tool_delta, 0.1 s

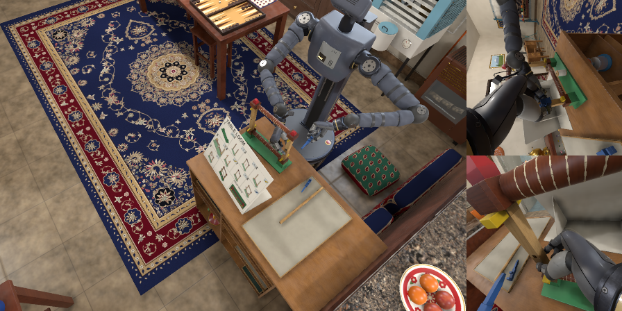R 334 1352 810, 54 57 -62, -75 0 -66, 7, tips 16 31 124, 16 61 126, 7 44 68, -9 40 60, -21 40 54. L 467 1314 865, -53 66 -53, 72 2 -69, 2, tips 15 -35 124, 16 -59 125, 7 -45 63, -10 -42 56, -22 -42 51. Base. Camera 1499, 4 87 50, 100 -4 0

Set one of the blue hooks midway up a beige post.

R498499501501500500493t505538481i509457474m500500497r499501497l500501498 L496467503507500505498t501488496i502512496r500500500l500500500 B500500500
